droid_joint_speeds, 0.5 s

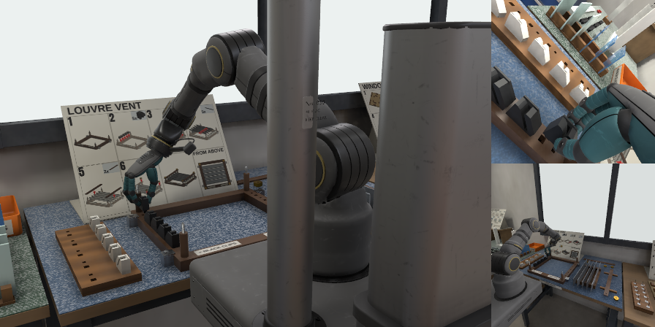R joints -12 49 -12 75 52 66 -112, 542 141 63, 0 0 -100, -1 100 0, 11, tips 13 27 104, 18 51 105, 4 51 105. Torso joints 522. Base. Camera -446 440 421, 83 -49 -26, -51 -86 -1

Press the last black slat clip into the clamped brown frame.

[0.05, 0.10, 0.05, -0.03, 0.02, 0.00, -0.13, 1.00, 0.000, 0.000, 0.000, 0.000, 0.000, 0.000, 0.000, 0.000, 0.000, 0.000, 0.000, 0.000, 0.000]
